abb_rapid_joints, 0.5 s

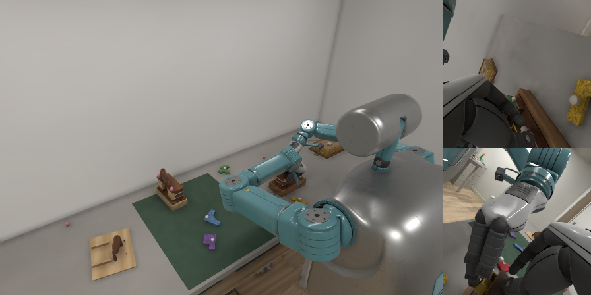R joints 79 45 -72 83 131 -69 -76, 505 -132 111, -6 37 -93, -16 91 38, 1, tips 15 35 125, 16 58 125, 6 44 74. L joints 86 7 -86 97 55 -56 -3, 471 -136 83, 39 -1 -92, 1 100 0, 6, tips 16 -32 125, 16 -62 126, 7 -44 74. Torso joints 236. Base. Camera -161 697 844, 69 -51 -51, -59 -81 1
T_ROB_R: MoveAbsJ [79.3,45.2,-71.8,82.9,131.2,-68.7,-76.0], vmax, fine, tool0;
T_ROB_R: g_MoveTo 0.8;
T_ROB_R: Set_thumb [14.7,35.1,124.7];
T_ROB_R: Set_index [15.8,58.1,125.0];
T_ROB_R: Set_middle [6.1,43.7,74.1];
T_ROB_L: MoveAbsJ [86.3,6.7,-86.4,97.0,54.9,-55.8,-3.0], vmax, fine, tool0;
T_ROB_L: g_MoveTo 6.3;
T_ROB_L: Set_thumb [16.2,-31.7,124.7];
T_ROB_L: Set_index [15.8,-61.9,125.7];
T_ROB_L: Set_middle [6.6,-44.0,74.4];
Set_torso [235.7];
Set_base [0.0,0.0,0.0];

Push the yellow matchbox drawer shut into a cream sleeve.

T_ROB_R: MoveAbsJ [78.9,45.0,-71.9,82.3,131.2,-68.7,-76.5], vmax, fine, tool0;
T_ROB_R: g_MoveTo 8.7;
T_ROB_R: Set_thumb [14.2,27.6,126.2];
T_ROB_R: Set_index [15.9,59.0,125.9];
T_ROB_R: Set_middle [6.1,43.3,74.9];
T_ROB_L: MoveAbsJ [86.6,6.3,-86.0,93.0,57.1,-54.2,-6.7], vmax, fine, tool0;
T_ROB_L: g_MoveTo 4.0;
T_ROB_L: Set_thumb [14.9,-34.8,123.5];
T_ROB_L: Set_index [15.6,-58.8,124.4];
